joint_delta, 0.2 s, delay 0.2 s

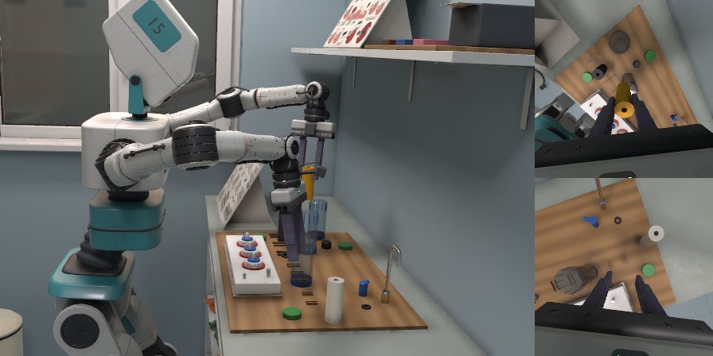R joints 120 52 -117 108 -85 80 -101, 480 -280 137, 17 -9 -98, -45 -89 1, 52. L joints 112 16 -100 50 -61 99 -79, 568 116 246, -7 -16 -99, 90 -43 0, 37. Torso joints 326. Base. Camera 252 -1618 619, 11 97 -22, 99 -10 5

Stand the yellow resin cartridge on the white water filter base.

R449485513242579542247500 L523477507648532436646491 B500500500
